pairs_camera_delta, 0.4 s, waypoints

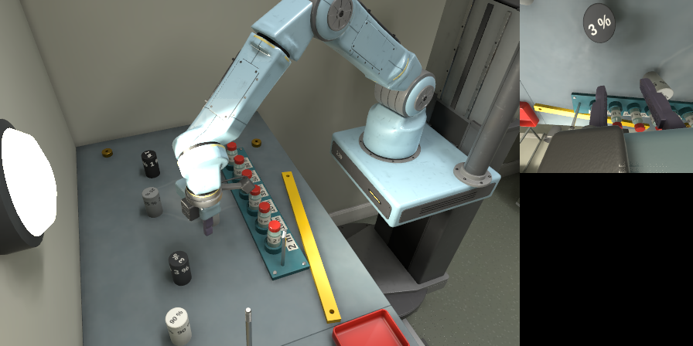R -110 113 811, -3 76 64, -64 -51 57, 44. Camera 736, 0 -76 -65

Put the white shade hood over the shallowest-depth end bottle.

position x=-20 y=+108 z=-117 rotation rx=-0.7 ry=-7.4 rz=-6.0
